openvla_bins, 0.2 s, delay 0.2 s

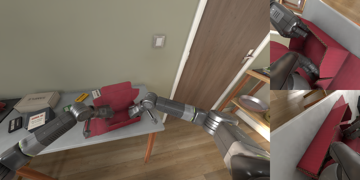R 11 175 688, 13 36 92, -93 36 -1, 4, tips 17 29 123, 23 47 123, 6 49 119, -10 44 56, -22 42 50. L -187 171 657, -21 36 91, -96 10 -26, 22, tips 15 -28 124, 24 -65 125, 7 -65 125, -10 -41 63, -22 -40 55. Base. Head -14 37. Camera 1390, 1 -77 -63

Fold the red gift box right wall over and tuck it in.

128 128 128 128 128 128 0 127 128 128 128 128 128 128 128 128 128 128 128 128 128 128 137 110 121 120 130 122 58 128 128 128 128 128 128 128 128 128 128 128 128 128 128 129 128 128 128 128 128
